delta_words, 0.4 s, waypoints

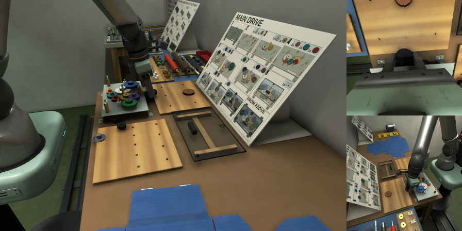R -88 330 704, 20 98 5, 23 1 -97, 48. Base. Camera 362, -1 53 85, 100 2 0

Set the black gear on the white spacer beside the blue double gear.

R left 12 up 61 away 10 tipaway 0 close 5 B500500500
